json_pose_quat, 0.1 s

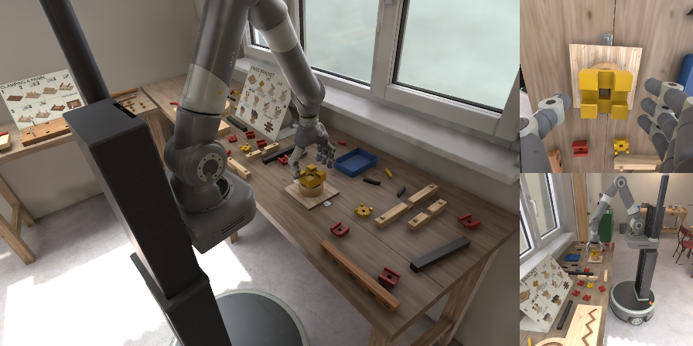R 482 20 120, 2 -1 -100, 99 -14 2, 101, tips 0 -64 176, 30 61 178, 0 61 178, -30 61 178. Base. Camera -184 -590 754, 47 66 -58, 76 -64 -11
{"arm": {"position": [0.482, 0.020, 0.120], "rotation": [0.009, 0.756, 0.655, 0.006], "gripper": 0.101, "thumb": [0.000, -0.064, 0.176], "index": [0.030, 0.061, 0.178], "middle": [0.000, 0.061, 0.178], "ring": [-0.030, 0.061, 0.178]}, "base": [0.000, 0.000, 0.000]}

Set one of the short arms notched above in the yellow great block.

{"arm": {"position": [0.482, 0.020, 0.130], "rotation": [0.008, 0.756, 0.654, 0.005], "gripper": 0.102}}
